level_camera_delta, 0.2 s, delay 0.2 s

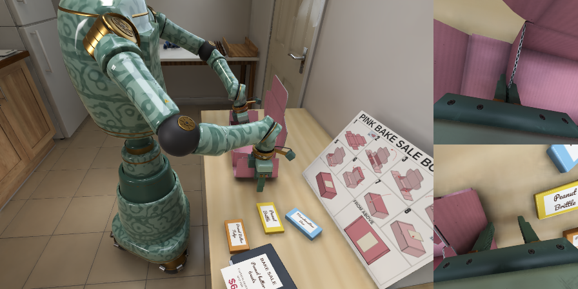R 153 567 586, 0 100 0, 1 0 -100, 52. L 152 584 946, 29 96 0, 1 0 -100, 2. Base. Camera 603, 1 57 82, 100 -1 0

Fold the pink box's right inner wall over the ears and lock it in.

R500466534501499500501 L501508502501500500498 B500500500
